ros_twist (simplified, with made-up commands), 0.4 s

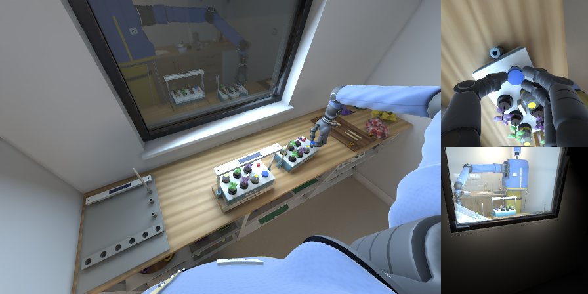R 730 -814 121, 0 0 -100, -99 16 0, 27, tips 0 -25 176, 15 24 178, -15 25 178. Base. Camera 135 -28 886, 66 -14 -74, -21 -98 -1

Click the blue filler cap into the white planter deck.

twist: {linear: {x: 0.000, y: -0.002, z: -0.014}, angular: {x: -0.02, y: 0.03, z: 0.03}}
gripper: {position: 0.012}
thumb: {thumb_x: 0.000, thumb_y: 0.000, thumb_z: 0.000}
index: {index_x: 0.000, index_y: 0.000, index_z: 0.000}
middle: {middle_x: 0.000, middle_y: 0.000, middle_z: 0.000}
cmd_vel: {linear: {x: 0.000, y: 0.000}, angular: {z: 0.000}}
